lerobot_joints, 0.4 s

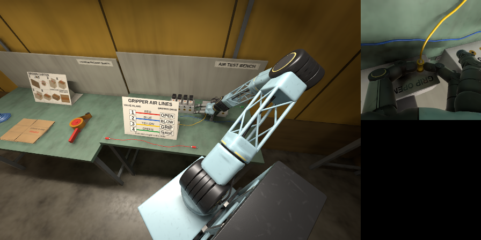R joints 89 54 37 115 1 -1 -110, 509 -527 864, 55 -10 -83, 67 65 37, 12, tips 0 -20 158, 30 95 176, 0 16 161, -30 95 176. Torso joints 560. Base. Camera 1 155 1709, 52 -41 -75, -62 -78 0
{"j1.pos": 89.0, "j2.pos": 53.9, "j3.pos": 36.8, "j4.pos": 114.9, "j5.pos": 1.3, "j6.pos": -1.2, "j7.pos": -110.3, "grip.pos": 8, "thumb_x.pos": 0.0, "thumb_y.pos": -20.2, "thumb_z.pos": 157.7, "index_x.pos": 30.3, "index_y.pos": 94.7, "index_z.pos": 176.0, "middle_x.pos": 0.0, "middle_y.pos": 15.5, "middle_z.pos": 160.5, "ring_x.pos": -30.3, "ring_y.pos": 94.8, "ring_z.pos": 175.8, "t1.pos": 559.9, "forward.pos": 0.0, "left.pos": 0.0, "turn_left.pos": 0.0}

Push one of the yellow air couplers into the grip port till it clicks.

{"j1.pos": 90.7, "j2.pos": 53.5, "j3.pos": 37.4, "j4.pos": 118.8, "j5.pos": 0.4, "j6.pos": -4.0, "j7.pos": -110.3, "grip.pos": 0, "thumb_x.pos": 0.0, "thumb_y.pos": -10.7, "thumb_z.pos": 153.2, "index_x.pos": 30.3, "index_y.pos": 114.1, "index_z.pos": 165.3, "middle_x.pos": 0.0, "middle_y.pos": 0.8, "middle_z.pos": 152.0, "ring_x.pos": -30.3, "ring_y.pos": 114.1, "ring_z.pos": 165.4, "t1.pos": 559.9, "forward.pos": 0.0, "left.pos": 0.0, "turn_left.pos": 0.0}
